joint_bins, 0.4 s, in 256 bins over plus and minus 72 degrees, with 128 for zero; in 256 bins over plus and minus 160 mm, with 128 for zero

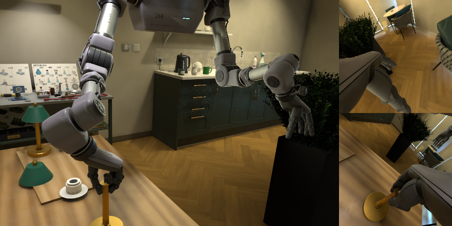R joints 29 20 49 51 -97 -117, 460 -367 904, 0 0 -100, -22 98 0, 12, tips 15 32 125, 21 58 126, 5 59 125, -11 40 66, -27 38 59. L joints 19 2 92 146 101 -91, 535 282 1017, 19 -4 -98, 8 -100 5, 96, tips 15 12 123, 26 -105 124, 5 -106 125, -16 -106 122, -40 -102 103. Torso joints 660. Base. Camera 1093 -501 1303, -86 43 -27, 43 90 5

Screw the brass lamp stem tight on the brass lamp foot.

100 136 167 144 162 191 0 129 139 123 127 123 126 128 123 125 128 128 124 128 128 125 128 128 128 128 128 128 255 128 128 128 128 128 128 128 128 128 128 128 128 128 128 128 128 128 128 128
